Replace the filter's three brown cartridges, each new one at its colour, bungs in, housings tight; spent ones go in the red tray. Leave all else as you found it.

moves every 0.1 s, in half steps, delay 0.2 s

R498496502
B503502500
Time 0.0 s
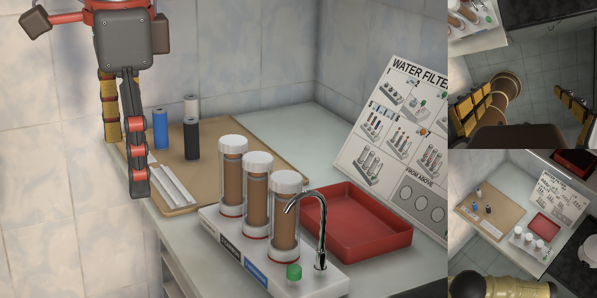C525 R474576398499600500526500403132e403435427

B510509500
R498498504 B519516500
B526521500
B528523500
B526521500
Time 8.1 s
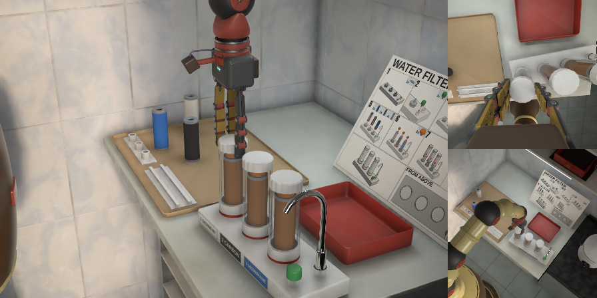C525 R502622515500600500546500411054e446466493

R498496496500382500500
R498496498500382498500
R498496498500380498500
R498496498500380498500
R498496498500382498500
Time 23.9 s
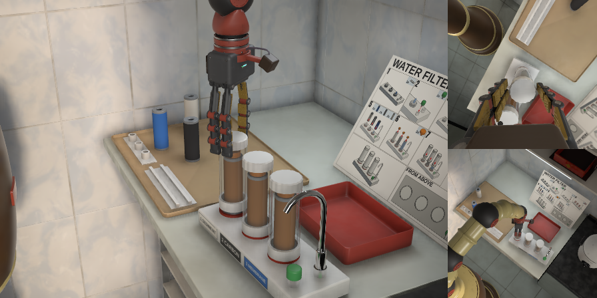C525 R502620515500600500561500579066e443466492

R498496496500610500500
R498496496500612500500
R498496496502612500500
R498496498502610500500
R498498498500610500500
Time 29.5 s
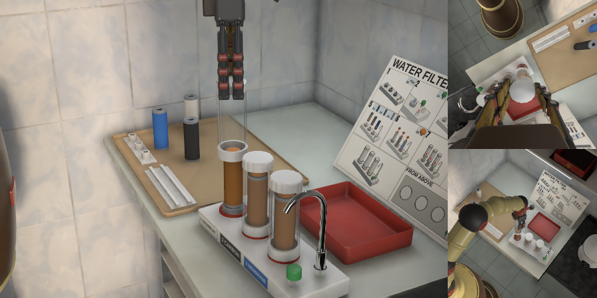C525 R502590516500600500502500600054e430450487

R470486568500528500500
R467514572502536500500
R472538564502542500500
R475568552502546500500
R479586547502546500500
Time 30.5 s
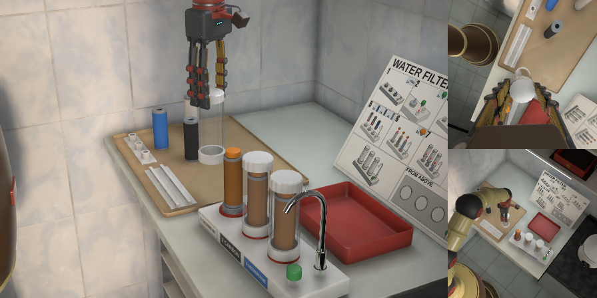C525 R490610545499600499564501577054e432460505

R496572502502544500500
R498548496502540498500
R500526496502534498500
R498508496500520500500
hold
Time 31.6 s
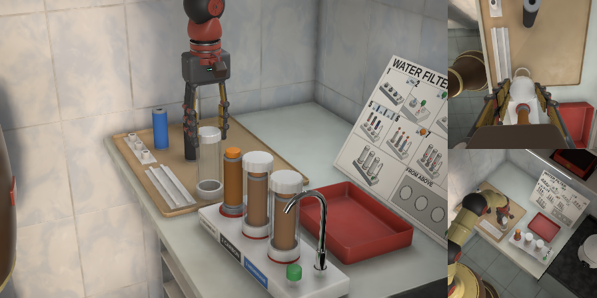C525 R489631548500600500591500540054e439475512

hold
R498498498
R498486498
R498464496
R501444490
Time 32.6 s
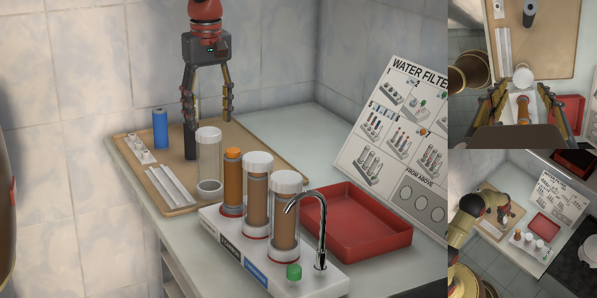C525 R491619543500600500591500540068e436466507

R536474408
R529486420
R522502441
R512520465
R505524482
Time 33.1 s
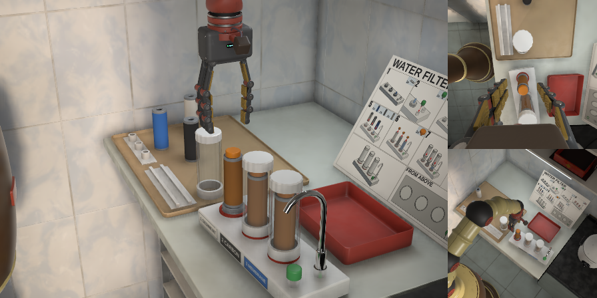C525 R500612520500600501591500540068e438461493

hold
hold
hold
hold
R500518498500500500485
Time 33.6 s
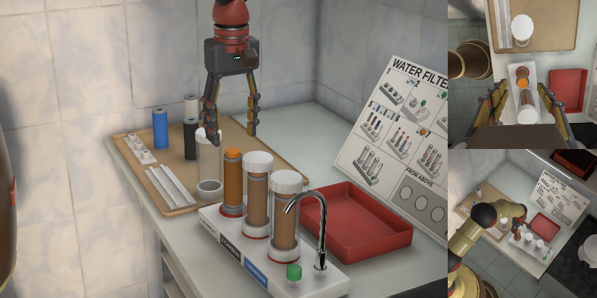C525 R502616515500600500591500540068e441463491

R500538498
R498554498
R500556498
R498548498
R498534496
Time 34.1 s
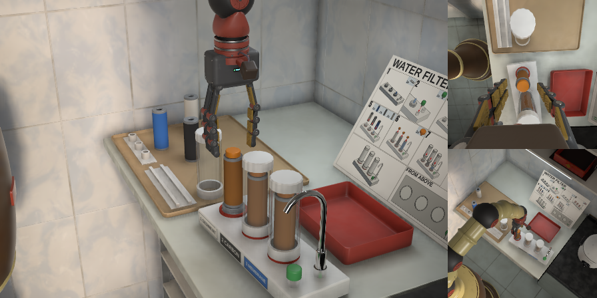C525 R502623515499600500591501540068e444468492

R498514496
hold
R498496498
hold
hold
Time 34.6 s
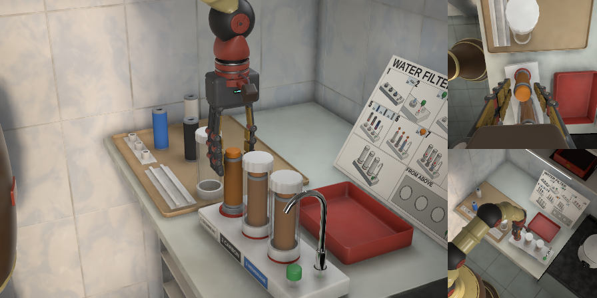C525 R502632515500600500591500540053e448474494

hold
R498496498500500500460
R498496498500500500460
R498496498500500500460
hold
R498496498500500500460
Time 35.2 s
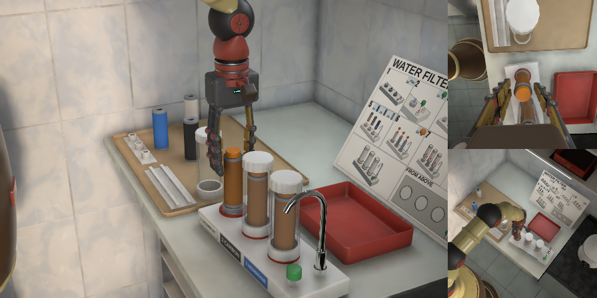C525 R502632515500600500591500540053e448474494

R498496498500500500460
R498496498500500500463
hold
hold
hold
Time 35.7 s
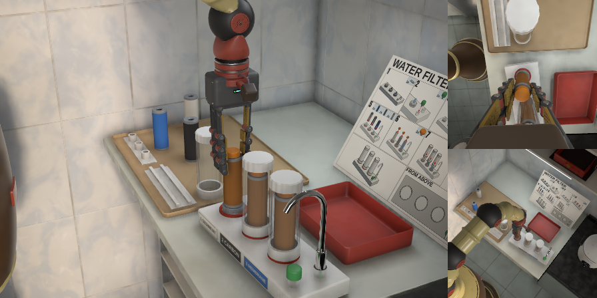C525 R502632515499600500591501540036e448474494

R498488498
R498474498
R498450498
R498428498
R502418498
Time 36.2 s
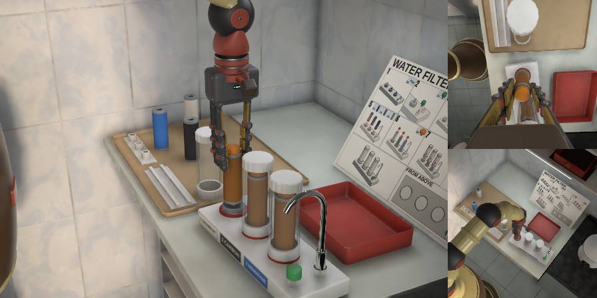C525 R502629515500600500591501540036e447473494

R510424499
R530444500
R556466504
R578486499
R595494492
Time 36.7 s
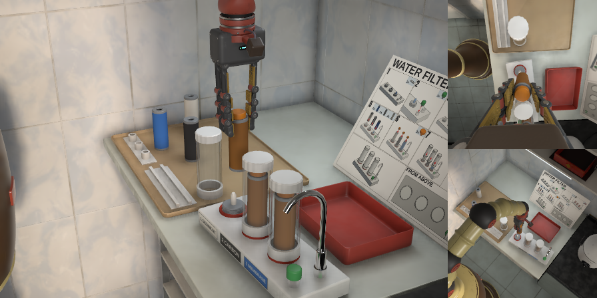C525 R506611516500600500591500541036e441462491

R599500482502500498500
R598506472
R593514462
R589522458
R589530458
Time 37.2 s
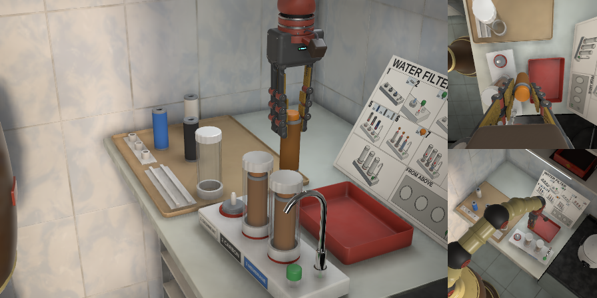C525 R532612512498600500591501540036e453473489

R589534456
R587534457
R585534461
R568534468
R545536479
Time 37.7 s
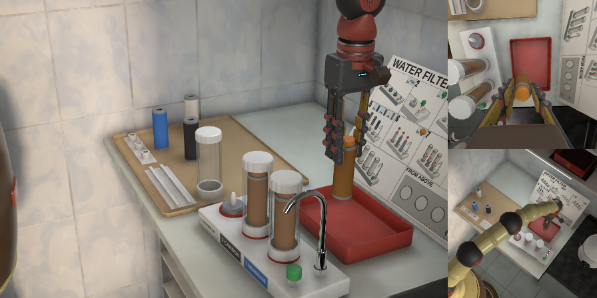C525 R557621501498600500591502540036e467494483

R523526489
hold
hold
hold
hold
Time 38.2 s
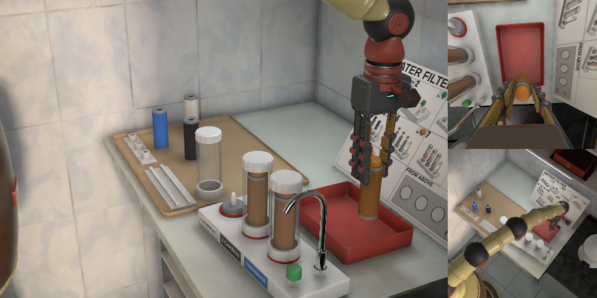C525 R566628497499600500591500540036e473509481

hold
R498498500
R498498500
R498496500
hold
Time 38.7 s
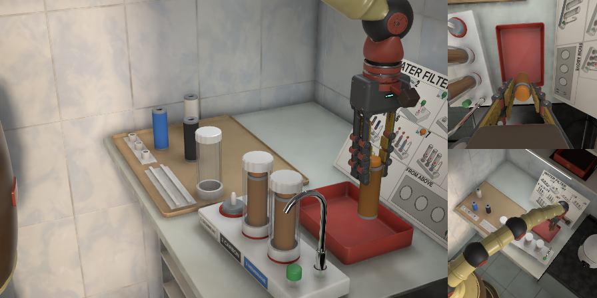C525 R566628497500600500591500540036e473509481

hold
hold
R496510500
R496526500
R496544498
R500550498
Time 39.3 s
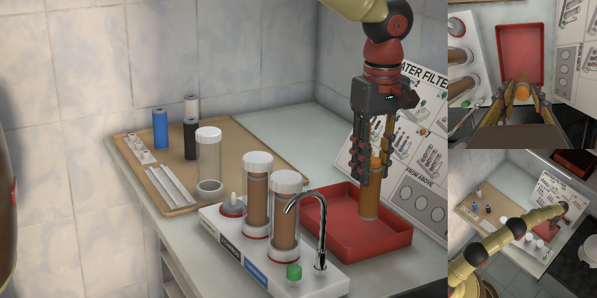C525 R566630498499600500591501540036e474510481

R496546498
R496532498
R496516500
R494512500
R496504500
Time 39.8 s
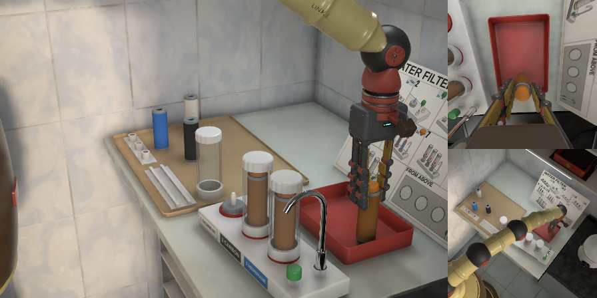C525 R566642498499600500591501540036e475520481

hold
R498496498
hold
R496496498500500500514
R496496498500500498512
hold
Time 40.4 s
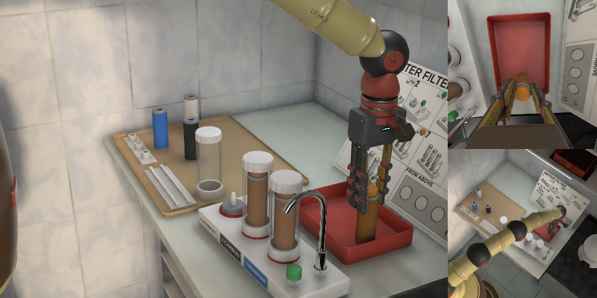C525 R566644498499600500591500540036e475521481

R496498498500500500500
hold
hold
R498492500
R496478500
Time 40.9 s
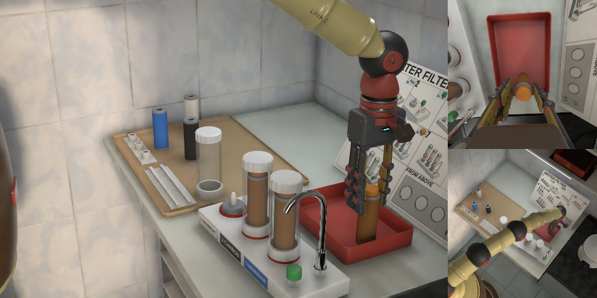C525 R566644498500600500591500540048e475521481

R496464500
R496456498
R496460498
R498474498
hold
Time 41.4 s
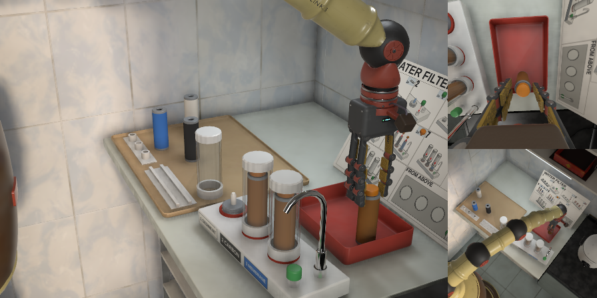C525 R566638498500600500591500540048e475516481

hold
hold
hold
hold
R494494498
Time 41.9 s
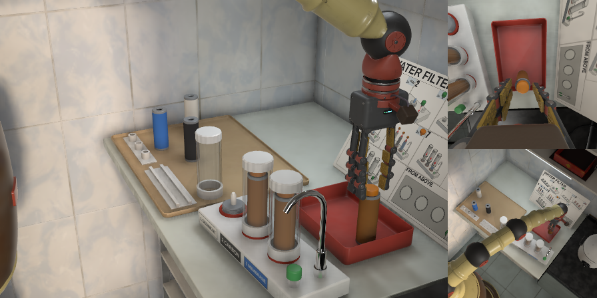C525 R566636498500600500591500540048e475515481

R492494497
hold
hold
hold
hold
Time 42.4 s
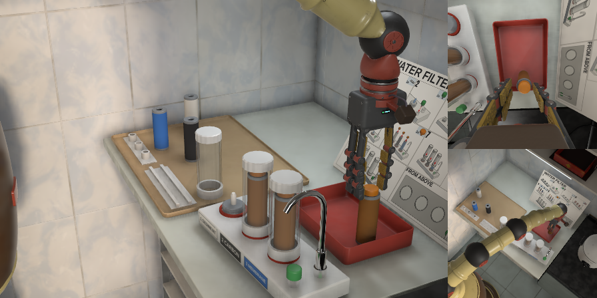C525 R565636497500600500591500540048e474514481

R498496500500500500460
R498494500500500500460
R496494498500500500460
R496496498
hold
R498496498500500500460
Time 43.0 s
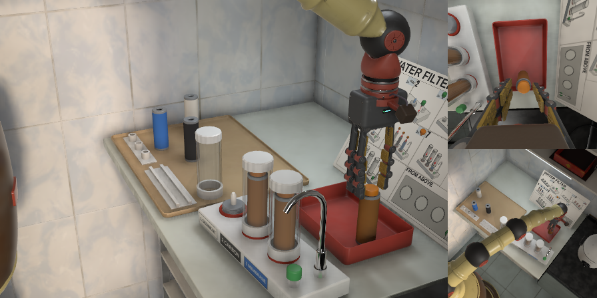C525 R566635498500600500591500540047e474514481

R498496498500500500466
R496496498
hold
hold
R496490500
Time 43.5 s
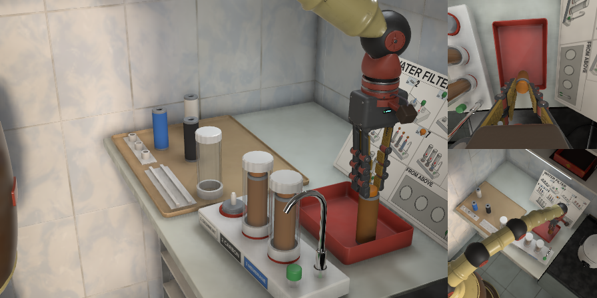C525 R566635498499600500591501540027e474514481

R496476500
R494460504
R487448511
R476452529500500500500
R460466554
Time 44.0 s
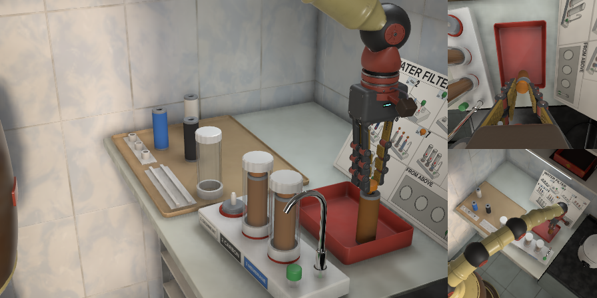C525 R565631498500600500591500540027e474510481

R445484577
R440490588
R438492592
R436492592
R434490590
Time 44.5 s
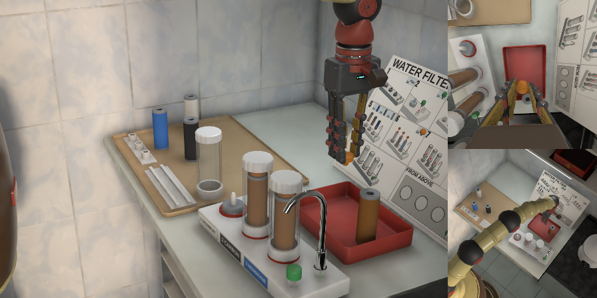C525 R555624514500600500592500540027e468498490

R434490590
R436490590
R436492590
R436492590
R436492590
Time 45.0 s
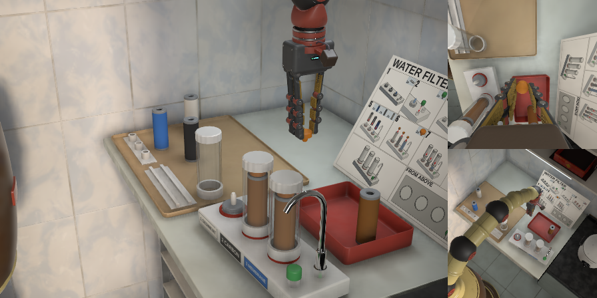C525 R538623539500600499592500540027e459492504

R436492590
R436490590
R436492590
R436492590
R436492590
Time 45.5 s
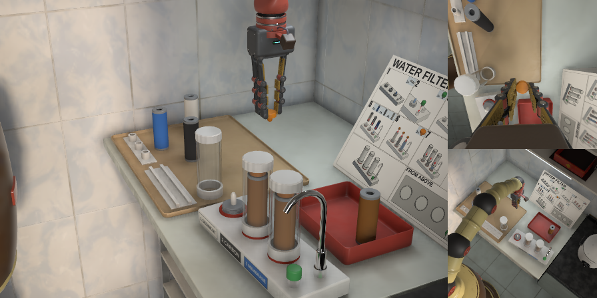C525 R522622565500600499591500540027e450489517

R436490590
R436490590
R436490588
R436492588
R436490590
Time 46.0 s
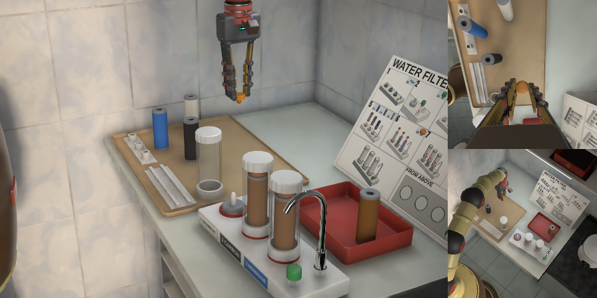C525 R505621590500600499591500540027e441490531

R436492590
R436490590
R436492588
R436490588
R443492578
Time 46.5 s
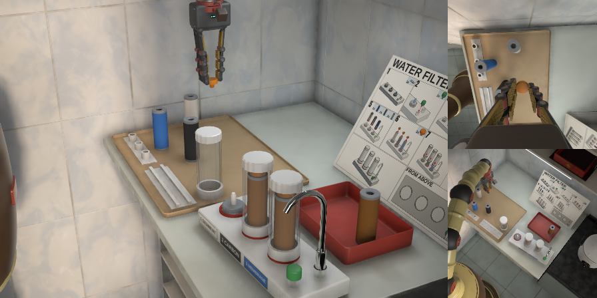C525 R488619616500600499591500540027e431496544

R454494561
R472494536
R487494511
R496494500
hold
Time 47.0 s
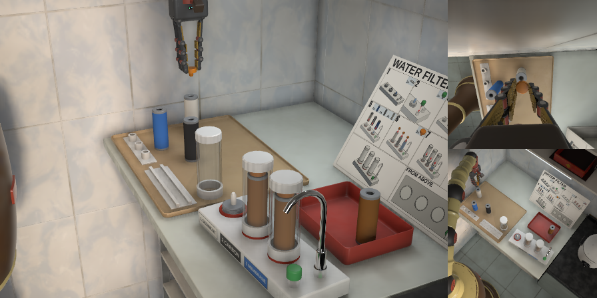C525 R475619635500600499592500540027e424504553

hold
hold
hold
R500496496
hold
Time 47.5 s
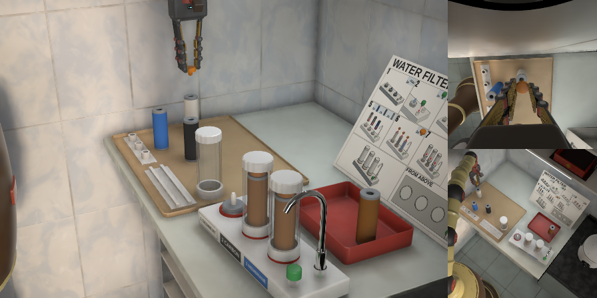C525 R475619635500600500591500540027e424505553

hold
hold
R496510494
R495528492
R495542490
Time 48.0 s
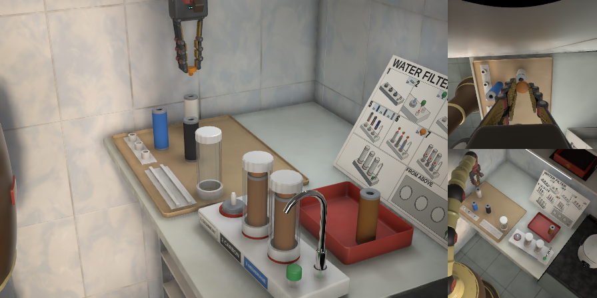C525 R476619635500600500591500540027e424505553

R495542490
R495540492
R496530494
R498520496
R498514496
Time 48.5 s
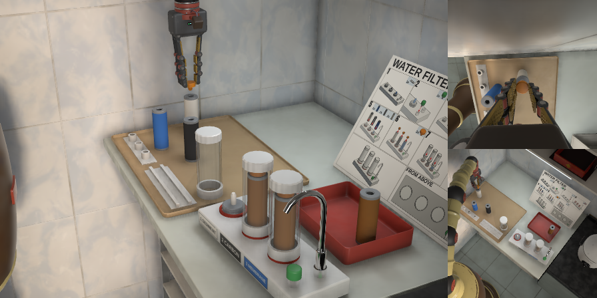C525 R475629634500600500591500540027e425511554

R498512496
R498510496
R496506496
hold
hold
